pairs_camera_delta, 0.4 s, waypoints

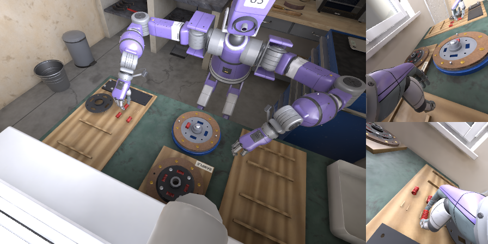R -291 -84 906, -8 59 80, -43 71 -56, 13, tips 15 27 124, 15 65 126, 6 44 71, -10 40 62. L 246 117 754, -7 59 80, 93 -25 27, 43, tips 14 -18 124, 23 -75 126, 6 -76 126, -10 -40 66. Base. Camera 730, 7 -59 -80

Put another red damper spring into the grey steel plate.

R: position x=+7 y=-24 z=-34 rotation rx=+0.7 ry=-5.4 rz=-7.3 grip=-13 thumb thumb_x=+1 thumb_y=+9 thumb_z=-2 index index_x=+1 index_y=-9 index_z=-2 middle middle_x=+0 middle_y=+0 middle_z=-4 ring ring_x=+0 ring_y=+1 ring_z=-4 | L: position x=+0 y=+0 z=+0 grip=+1 thumb thumb_x=+0 thumb_y=+0 thumb_z=+0 index index_x=+0 index_y=-1 index_z=+0 ring ring_x=+0 ring_y=+0 ring_z=+0 | base forward=+0 left=+0 turn_left=+0.0
